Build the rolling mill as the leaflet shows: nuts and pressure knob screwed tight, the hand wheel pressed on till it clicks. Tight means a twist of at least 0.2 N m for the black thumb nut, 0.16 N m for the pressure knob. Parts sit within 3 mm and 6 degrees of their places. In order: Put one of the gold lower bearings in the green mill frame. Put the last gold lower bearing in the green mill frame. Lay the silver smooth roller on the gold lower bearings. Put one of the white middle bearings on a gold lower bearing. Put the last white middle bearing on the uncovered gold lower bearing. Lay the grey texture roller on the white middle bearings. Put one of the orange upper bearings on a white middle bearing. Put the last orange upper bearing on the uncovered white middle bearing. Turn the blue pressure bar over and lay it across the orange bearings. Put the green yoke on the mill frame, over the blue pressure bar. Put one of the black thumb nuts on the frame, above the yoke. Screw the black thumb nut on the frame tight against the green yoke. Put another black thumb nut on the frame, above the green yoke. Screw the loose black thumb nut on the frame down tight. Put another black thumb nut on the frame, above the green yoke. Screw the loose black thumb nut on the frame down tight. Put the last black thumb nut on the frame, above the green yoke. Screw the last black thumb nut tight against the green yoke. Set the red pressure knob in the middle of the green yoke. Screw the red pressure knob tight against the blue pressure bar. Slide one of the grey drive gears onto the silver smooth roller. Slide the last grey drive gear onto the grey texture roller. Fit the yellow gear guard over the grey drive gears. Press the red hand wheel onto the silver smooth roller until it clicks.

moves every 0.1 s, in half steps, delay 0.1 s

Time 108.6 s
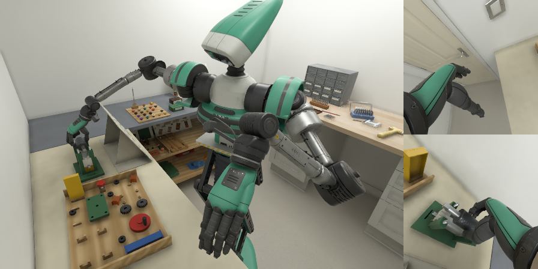C529 R350652500497599513420505441035t514520624i523569626m506570626r490543556l478542551e434566551 L512598337500600500556500583096t515512623i521394624m504394625r487393622l472396602e594599372

R502520501
R503508499
R503502499
R502498501
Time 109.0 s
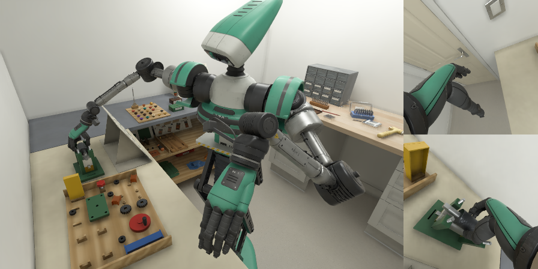C529 R350659500501600508420506440035t513520624i523569626m506570626r490543556l478542551e432568549 L512598337500600500556500583096t515512623i521394624m504394625r487393622l472396602e594599372

R500494504
R497494505
R497492505502500501500
R497494505503500504500
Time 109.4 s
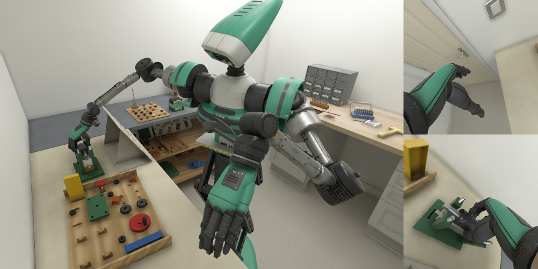C529 R350660500501600508420505440035t514520624i523569626m506570626r490543556l478542551e432568549 L512598337500600500556500583096t515512623i521394624m504394625r487393622l472396602e594599372

R497494505505500504500
R500498504506500505500
R501502503506500505500i498476491m500480492
R501506503506500505500
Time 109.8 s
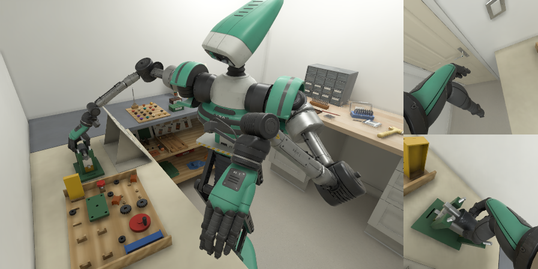C529 R350660500498599511420505440035t514520624i523569626m506570626r490543556l478542551e432568548 L513598337500600500556500583096t515512623i521394624m504394625r487393622l472396602e594599372

R502508501507500504500
R503508499507500504500
R504508500508500506500
R505506498506500505500
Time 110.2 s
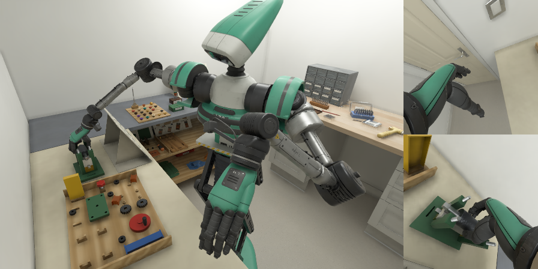C529 R350663500496599515420506441035t515520624i524569626m507570626r490543556l478542551e431568547 L513598337500600500556500583096t515512623i521394624m504394625r487393622l472396602e594599372

R505502498
hold
R503494499
hold
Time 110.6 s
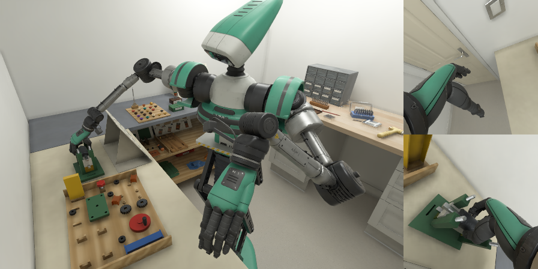C529 R350665500493598518419505441035t514520624i524569626m507570626r490543556l478542551e430568547 L512598337500600500556500583096t515512623i521394624m504394625r487393622l472396602e593599372

hold
hold
R504494497
Rt504543483
hold
R504494497
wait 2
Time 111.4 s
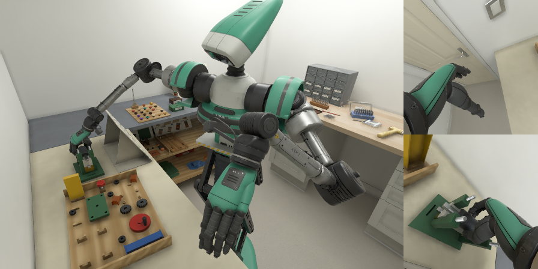C529 R350665500493598518419505441035t514520624i524569626m507570626r490543556l478542551e430568547 L512598337500600500556500583096t515512623i521394624m504394625r487393622l472396602e594599372

R503500499t503533489i498482494m499484494
Rt501512498i499494499m499494499
Rt500499500i500501500m500501500
Rt500499500i500501500m500501500
R501500498t500499500i500502500m501502500
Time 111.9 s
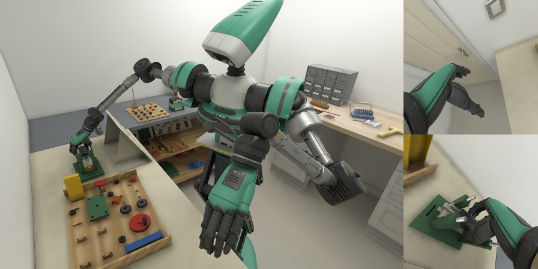C529 R350665500493598518420505441037t514518625i524570626m507571626r490543556l478542551e430568547 L513598337500600500556500583096t515512623i521394624m504394625r487393622l472396602e594599372

Rt500499500i500502500m500502500
Rt501496500i500505500m500505500r500499501l500499501
Rt501493499i500509499m499509499r500499502
Rt501495499m499506499r500498506l500499504
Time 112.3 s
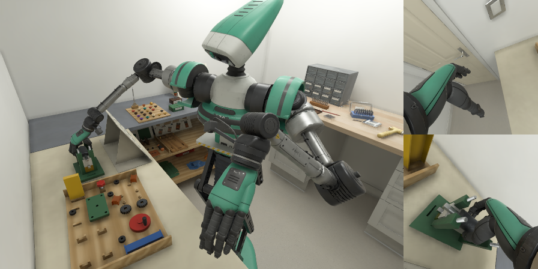C529 R351665500493598518420505441043t514516625i524573626m507574626r490543556l478541551e430568546 L513598337500600500556500583096t515512623i521394624m504394625r487393622l472396602e594599372

Rt500499500i500504500r500499504
R502498501r500499507l501499506
R502488501t500502500
R500472500l501499504
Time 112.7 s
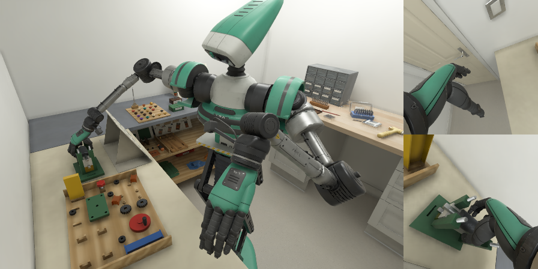C529 R351665500493598518420505441054t515512624i524581625m506580625r490541562l478540556e430568546 L513598337500600500556500583096t515512623i521394624m504394625r487393622l472396602e594599372

R500454500t500501500r500500502
R500438500
R500418500
R500410500
